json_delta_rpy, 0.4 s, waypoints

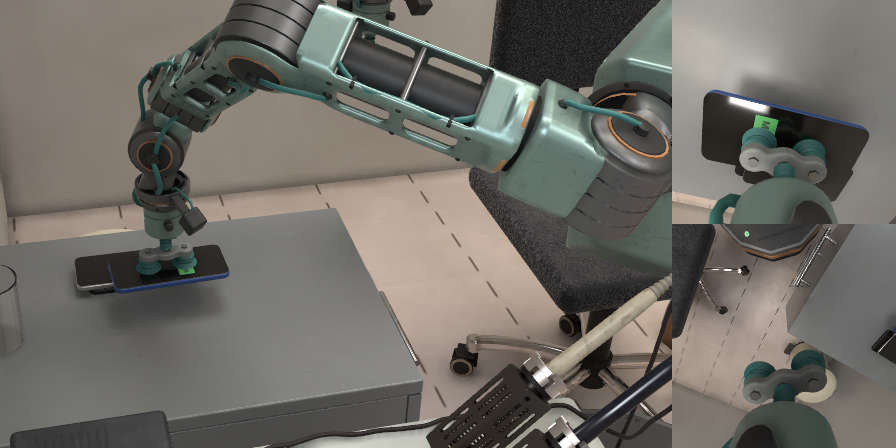R 505 -70 247, 0 0 -100, 0 100 0, 40. L 620 261 55, 1 -1 -100, 67 75 0, 0. Camera -144 1192 887, 41 -74 -54, -87 -50 3

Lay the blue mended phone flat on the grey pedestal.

{"right": {"position": {"x": -0.2, "y": 0.0, "z": 0.0}, "rotation": {"roll": 0.0, "pitch": -0.1, "yaw": 0.0}}, "left": {"position": {"x": -155.2, "y": -4.2, "z": -3.5}, "rotation": {"roll": -0.1, "pitch": 0.4, "yaw": 4.7}}}
